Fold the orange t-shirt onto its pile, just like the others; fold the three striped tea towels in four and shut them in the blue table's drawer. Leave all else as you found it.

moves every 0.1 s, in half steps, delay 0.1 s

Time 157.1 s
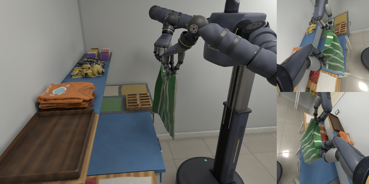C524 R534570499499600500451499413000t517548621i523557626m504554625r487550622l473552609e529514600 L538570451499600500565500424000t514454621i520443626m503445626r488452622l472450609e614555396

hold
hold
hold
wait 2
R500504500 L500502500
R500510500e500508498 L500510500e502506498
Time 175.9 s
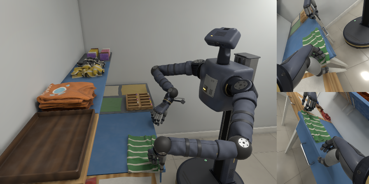C524 R532682518483598486428478434025t515527624i521567625m504567625r487568622l472570609e534625618 L523683427500600493513493401040t515481624i521426625m504426626r488425622l472423609e600638405

R524518482484534502500
R518520483484534502500
R514524484484534504500e510560450
R509528482487530506500
R505534479491526505500
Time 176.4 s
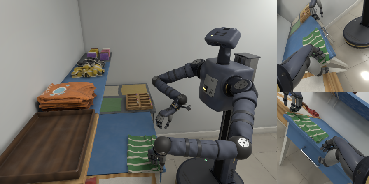C524 R537686514476595479413469461025t515527624i521567625m504567625r487568622l472570609e535643605 L523683427500600493513493401040t515481624i521426625m504426626r488425622l472423609e600638405

R503546479493522507500
R499556480495520509500e522546458
R497560482495518509500e522542460
R493560483495516507500e523538466
R490554485497510505500e519526479
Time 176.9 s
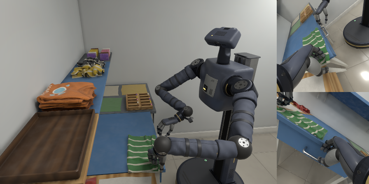C524 R537700507463590478410459486025t515527624i521567625m504567625r487568622l472570609e541657593 L523683427500600493513493401040t515481624i521426625m504426626r488425622l472423609e600638405

R486542488e510514488
R485534494
R487524496
R488514498
Rm500504501
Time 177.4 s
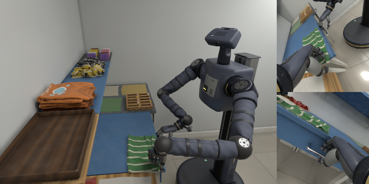C524 R534710505459589478410457491024t515527624i521567625m504565625r487568622l472570609e544661589 L523683427500600493513493401040t515481624i521426625m504426626r488425622l472423609e600638405

R490504500501500496500
Rm500505501
Rm500506501
R490502502502500498500
R492502501501500504500m500507501
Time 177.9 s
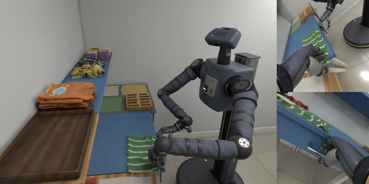C524 R534711504459589479410456491024t515527624i521567625m504565625r487568622l472570609e545662589 L523683427500600493513493401040t515481624i521426625m504426626r488425622l472423609e600638405

R494504503500500512500
R492508501499498518500m500506501
R488510498497498519500m500505500
R485514496498500512500e502502490
R483516497501500506500
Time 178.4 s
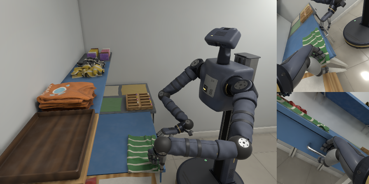C524 R533713504449583478416446492026t515527624i521567625m504568626r487568622l472570609e546664587 L523683427500600493513493401040t515481624i521426625m504426626r488425622l472423609e600638405

R483512497500500502500
R490508498
R492506499
Rm499505502
hold
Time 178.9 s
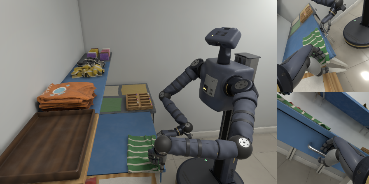C524 R531716504444580477419442492025t515527624i521567625m504567624r487568622l472570609e547665586 L523683427500600493513493401040t515481624i521426625m504426626r488425622l472423609e600638405

Rm499505503
Rt500503500i500496500m500501502r500495500l500495500
Rt500504500i500495500m500497501r500494500
Rt500504500i500495500m500495500r500494500l501494500
Rt500504500i500495500m500495500r500494499l501494500
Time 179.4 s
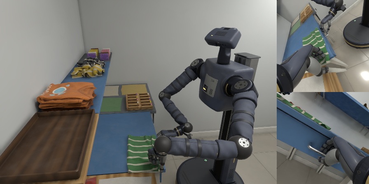C524 R530716503445580478419442492020t515529624i521564625m504564625r487564622l472566609e547665586 L523683427500600493513493401040t515481624i521426625m504426626r488425622l472423609e600638405

Ri500495500m500495500r500494500l500494500
Rt499503500i500495500m500495500r500494500l500494500
R500500500t499504500i500494500m500495500r500495500l500494500
Rt500504500i500494500m500495500r500494500l500494500
Rt500504500i500494500m500495500
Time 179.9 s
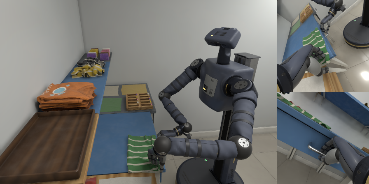C524 R530716504445581478419442492006t515534624i521555626m504555625r487554622l472556610e547664586 L523683427500600493513493401040t515481624i521426625m504426626r488425622l472423609e600638405

Rt501506498i500497498m500499499r500496500
Rt502517494i499492496m500498498l501497499
Rt504528487i499487493m500495496
Rt504529486i499487494l501496499
Rt503528487i498486494m501495498r500499500
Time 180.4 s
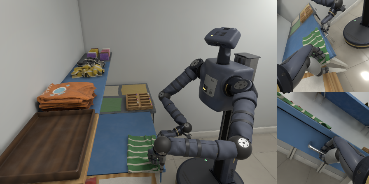C524 R530717504445581478418443492000t515539623i522551624m504549622r487549622l472554610e547665586 L522684427500600493513493401040t515481624i521426625m504426626r488425622l472423609e600638405

hold
Ri499486493m500498499l502495498
Rm500498499
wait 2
R504492501t504528487l502497499
R509492503498502502500
R512494502
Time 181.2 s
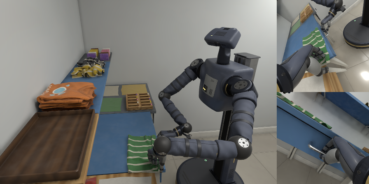C524 R530717503445581478419442491000t515539623i517550624m505548622r487548622l471553610e547665586 L522684427500600493513493401040t515481624i521426625m504426626r488425622l472423609e600638405

R517492503498502502500
R523492503
R527492504
R531492505
R535492505
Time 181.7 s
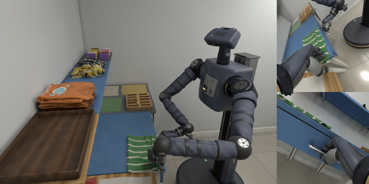C524 R532717504444579477420441492000t515540623i517551624m505548622r487548622l471554610e548666585 L522684427500600493513493401040t515481624i521426625m504426626r488425622l472423609e600638405

R543492505
R550492506
R554492508
R558492507
R564492508
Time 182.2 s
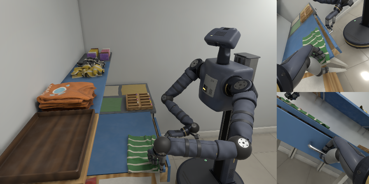C524 R543717505444579477420441492000t515540623i517551624m505548622r487548622l471554610e553670585 L522684427500600493513493401040t515481624i521426625m504426626r488425622l472423609e600638405

R566492508
R564492508
R564492508
R562492509
R558492507
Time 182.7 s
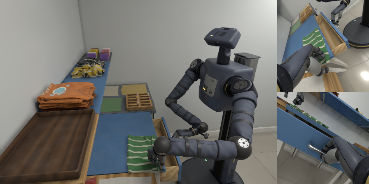C524 R557717506444579477420441492000t515540623i517551624m505548622r487548622l471554610e560676583 L522684427500600493513493401040t515481624i521426625m504426626r488425622l472423609e600638405

R548492507
R537492506
R527492504
hold
hold
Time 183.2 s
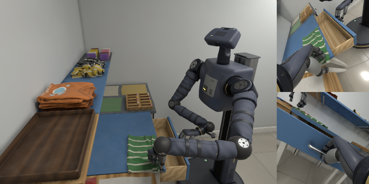C524 R568717507444579477420441492000t515540623i517551624m505548622r487548622l471554610e566680581 L522684427500600493513493401040t515481624i521426625m504426626r488425622l472423609e600638405

hold
R511492504
R515492504
R517492503
R519492505500500498500
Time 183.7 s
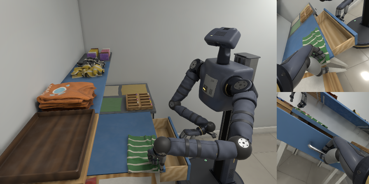C524 R570717507444579477420441492000t515540623i517551624m505548622r487548622l471554610e567680581 L522684427500600493513493401040t515481624i521426625m504426626r488425622l472423609e600638405

R519492505
R519492503
R517492503498502498500
R519492505
R519492505500500498500
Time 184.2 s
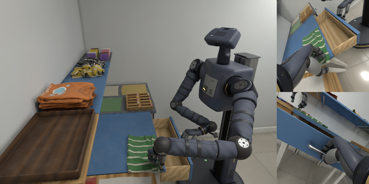C524 R573717507444580477419442493000t515540623i517551624m505548622r487548622l471554610e570681581 L522684427500600493513493401040t515481624i521426625m504426626r488425622l472423609e600638405

R519492505500500498500
R519492505
R519492505498500498500
R517492503
R517492505499500496500
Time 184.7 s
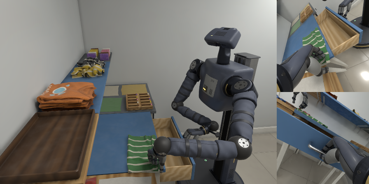C524 R576717507445580477419442492000t515540623i517551624m505548622r487548622l471554610e572683582 L522684427500600493513493401040t515481624i521426625m504426626r488425622l472423609e600638405

R519492505
R519492505
R519492505
R519492505
R519492505498500498500
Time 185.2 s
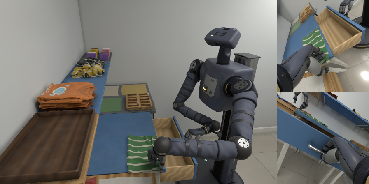C524 R579717508446581477418443492000t515540623i517551624m505548622r487548622l471554610e575684583 L522684427500600493513493401040t515481624i521426625m504426626r488425622l472423609e600638405

R519492505
R519492505
R519492505
R519492505499500496500
R519492505
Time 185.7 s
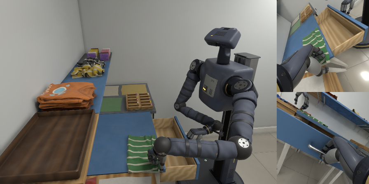C524 R582717508447581476418444492000t515540623i517551624m505548622r487548622l471554610e578685583 L522684427500600493513493401040t515481624i521426625m504426626r488425622l472423609e600638405

R517492505
R517492505
R519492505498500498500
R519492505
R519492505
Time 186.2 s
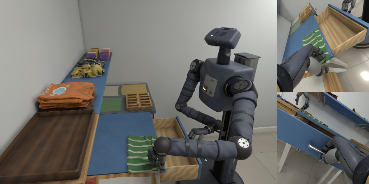C524 R585717508448582476417445492000t515540623i517551624m505548622r487548622l472554610e580686584 L522684427500600493513493401040t515481624i521426625m504426626r488425622l472423609e600638405

R519492505
R519490505499500496500
R519490505
R519492505
R519492505
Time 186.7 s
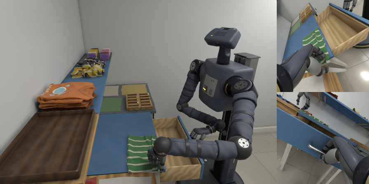C524 R588717508449582476416446492000t515540623i517551624m505548622r487548622l472554610e583687584 L522684427500600493513493401040t515481624i521426625m504426626r488425622l472423609e600638405

R519490505498500498500
R517490505
R519492505
R519492505
R519490505499500496500
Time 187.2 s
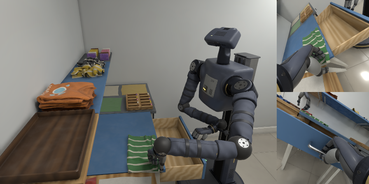C524 R592717509449582475416446492000t515540623i517551624m505548622r487548622l472554610e586687585 L522684427500600493513493401040t515481624i521426625m504426626r488425622l472423609e600638405

R519490505
R519490505
hold
hold
hold
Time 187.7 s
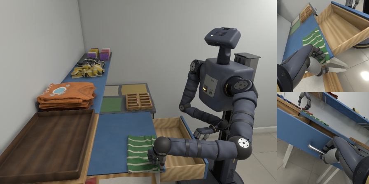C524 R594717509450583475416447492000t515540623i517551624m505548622r487548622l472554610e588688585 L522684427500600493513493401040t515481624i521426625m504426626r488425622l472423609e600638405

R511488504498500498500t502518492i502491496m500499499l501498499e520504513
R515484504t500504499i501498500m500499500l500499500e527506518
R517480505t500499500i499501500m500501500r500501500l500501500e524504512
R515480504496500499500t500499500i499502500m500503500r500503500l500502500e518502509
R512488502498500498500t501501498i499503499m500503499r500504500l500504500e513502506
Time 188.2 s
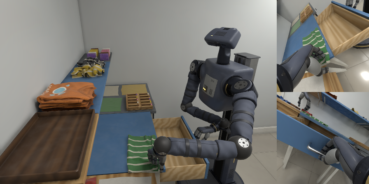C524 R595715509450583474416447493004t514532625i517553625m504551624r487550622l472555610e592689588 L522683427500600493513493401040t515481624i521426625m504426626r488425622l472423609e600638405

Rt501501499i499505500m500506500r501504500l500507500
Rt501498499i500510500m500509500r500513499l500512500
R504498501t501497500i502508501m500510501r500514499l501509499
Rt501496500i504506501r500510499
Rt500499500m500503501r500503500
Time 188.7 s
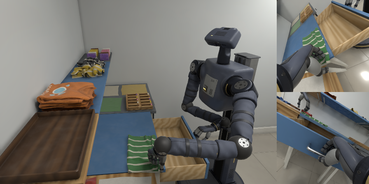C524 R597714510451583474415447493019t515529624i518563625m504563624r487565622l473567609e593689588 L523684427500600493513493401040t515481624i521426625m504426626r488425622l472423609e600638405

Ri502501500r500499500
hold
R500496500t500501500 L500494500
R500484500e500484500 L500482500e500480498
R500468500e500466500 L500468500e500462498
R500456500e500458500 L500454500e500454498
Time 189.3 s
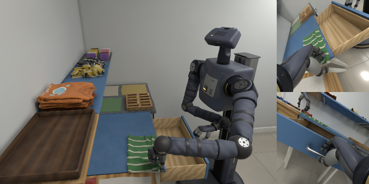C524 R597713510451583474415448493021t515528624i521565625m504565625r487565621l473567609e593688588 L523683427500600493513493401040t515481624i521426625m504426626r488425622l472423609e600636405

R500448500e500460500 L502448502e500456498
R500452500e500460500 L500454502e500460500
R500460500e500460500 L500460500e498460500
R500462500e500460500 L500462500e498460500
R500460500e500460500 L500460500e500460500
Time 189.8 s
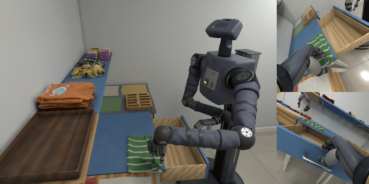C524 R597700510451583474415448493021t515529624i521565625m504565625r487565621l473567609e593676588 L523669427500600493513493401040t515481624i521426625m504426626r488425622l472423609e600624405

R500462500e500460500 L500462500e500460500
R500472500e500460500 L500472500e500464502
R500488502e500474502 L500486500e500480502
hold
R500498500
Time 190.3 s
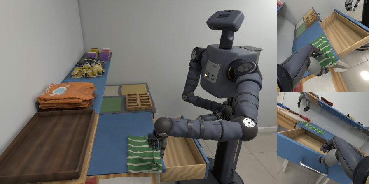C524 R597692510451583474415447493021t515529624i521565625m504565625r487565621l473567609e593666588 L523661427500600493513493401040t515481624i521426625m504426626r488425622l472423609e600615405

hold
hold
R488496498506492497500t500496500i500504500m500504500r500504500l500504500e492498515 L498500502t500498500i500502500m500502500r500502500l500502500
R471494494511484494500t500493500i500508500m500507500r500507500l500507500e487496532 L495500505t500496500
R456494491517478491500t500493500e482492541 L489502510502500500500t500498500
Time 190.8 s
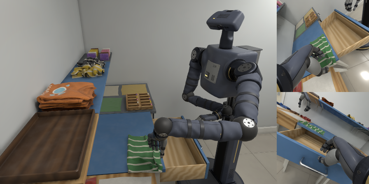C524 R596691509452584474415448490023t515528624i521565625m504566625r487566622l473568609e593666590 L523661427500600493513493401039t515480624i521426625m504426626r488425622l472424609e599615405

R448490488519472491500e480490544 L486504512502500502500
R445488484521470491500e471488535 L484506513502500502500
R447488482521470491500 L482506513502500502500
R446486480519470491500 L480506513502500502500
R446486478517470491500 L478508516502498502500
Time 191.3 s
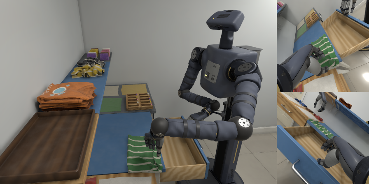C524 R584690506465591480416460463036t515521624i521572625m504572625r487572622l473574609e585663599 L519662430499600495513495401035t515478624i521428625m504428626r488427622l472425609e596616407

R447484474515468492500 L474510518503498504500
R447484474513466492500e423466498 L473510518
R449482470513464492500e420460494 L469510521501500504500
R450482465513464492500e423456488 L467510521501500504500
R450482463513466492500e427454483 L467512523503500504500
